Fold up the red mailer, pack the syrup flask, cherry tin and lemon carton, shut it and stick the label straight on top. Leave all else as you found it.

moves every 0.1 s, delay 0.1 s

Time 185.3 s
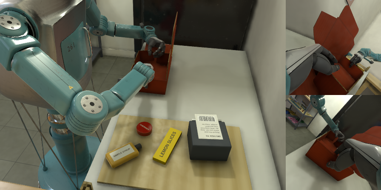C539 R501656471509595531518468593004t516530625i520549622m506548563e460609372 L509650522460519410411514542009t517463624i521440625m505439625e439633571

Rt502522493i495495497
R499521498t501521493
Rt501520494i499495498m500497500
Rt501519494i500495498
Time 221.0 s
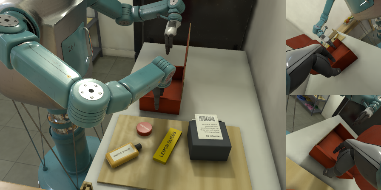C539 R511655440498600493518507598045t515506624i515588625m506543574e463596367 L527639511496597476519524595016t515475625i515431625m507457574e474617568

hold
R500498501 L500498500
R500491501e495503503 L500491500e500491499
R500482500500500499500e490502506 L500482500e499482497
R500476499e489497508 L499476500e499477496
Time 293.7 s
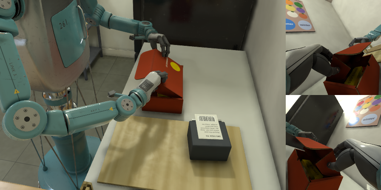C539 R511636441538561569556425535024t514530624i521571625m504568625e423606363 L518636493518561422455575548025t515470624i521429625m504431625e435616567

R487486487505509507500t500498500i501501500m500502500 L500501499i501501500
R481480494507514512500t500490500i500507500m500507500
R478477499508516513500i500505500m500505500
R479478503509516513500i499502500m500504500
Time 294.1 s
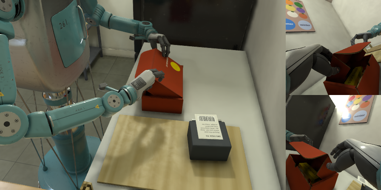C539 R506631436541561568567429523029t514527624i522573625m504570625e414605358 L518636493518561422455575548026t515470624i521428625m504430625e435616566

R482481509509516512500i499498500
R487486517507514511500 Li500501500
R496493526505510508500i500499500e497521525
R503499531503507505500
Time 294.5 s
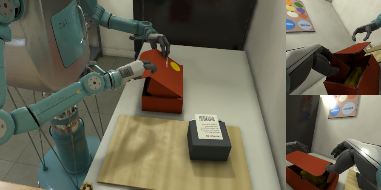C539 R498622442545561566582443496039t514520624i521574625m504574625e402611362 L518636493518560422455575548027t515470624i521428626m504430625e435616566

R506502533502505504500
R505504528502503503500
R504508515
R503512504500501500500 L500500500
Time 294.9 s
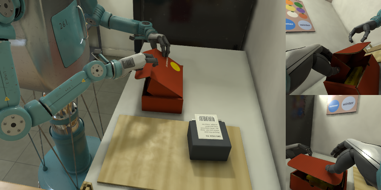C539 R500624454546561565585448489039t515520624i521574625m504574625e405619376 L518637493518561422455575548027t515470624i521428626m504430625e435616567

R503512500500501499500 L500500503i500501500
R502511500500500498500t500499500 L503496507501501500500t500501500i500499500m500499500
L509486511503502500500i500498500m500498500
L515479509507504499500t500502500i500497500m500497500
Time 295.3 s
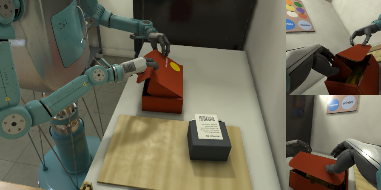C539 R501628454547560565584447488039t515520624i521574625m504574625e403621379 L518635495517562423456575550028t515471624i521428626m504429625e436616567

L519485495514509499500t500507500i500495500m500495500
L520494482519512498500t500513500i500491500m500490500
L521499477522513498500t500518500i500487500m500486500
L520501475523514498500t500518500i500487500m500486500
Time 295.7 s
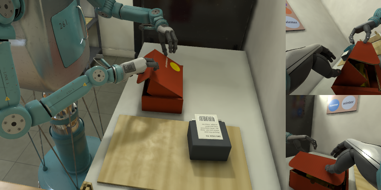C539 R501628454547560564584446488040t516520624i521574625m504574625e403621379 L526631492509577437466562570045t515481625i521420626m504421625e450608572

L519501475523514498500t501514499i500493499m500493500
L519501474523514498500t501510499i500499499
L519501474522514498500t500503500i500501500
L520501473522514498500t500499500
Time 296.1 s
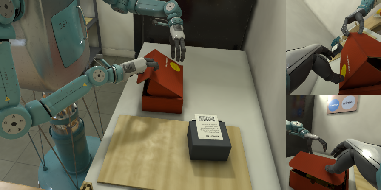C539 R501628454547560564584446488040t516520624i521574625m504574625e403621379 L533632483501592461482538591070t515497624i521411625m504412625e472599563

L520504472522514498500t500497500
Rt498499501 L518510470521512498500t500497500
L514520471515508498500
L510529472508505499500
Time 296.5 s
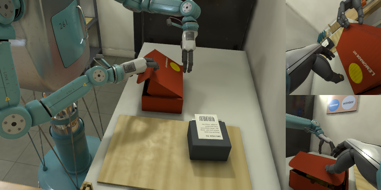C539 R501628454547560564584446488040t516519625i521574625m504574625e403621379 L542636471499600496504505600069t515495624i521412626m504412625e488590542

Rt498500500 L507534475503502499500
R501501500 L503533479
R502504500 L495527487
R504506499 L490518494
